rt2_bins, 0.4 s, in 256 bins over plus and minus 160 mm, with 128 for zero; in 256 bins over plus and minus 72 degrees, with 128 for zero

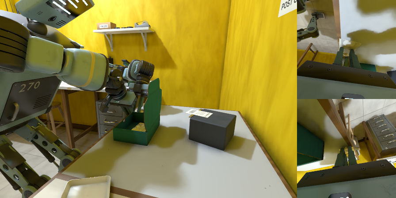R 526 41 777, 13 56 -82, -97 23 0, 11. L 539 95 776, -11 -46 -88, 97 -22 0, 20. Base. Camera 763 -614 1028, -22 94 -26, 97 22 0

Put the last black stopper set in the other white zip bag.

0 120 132 128 128 128 121 195 122 129 128 129 128 121 209 128 128 128
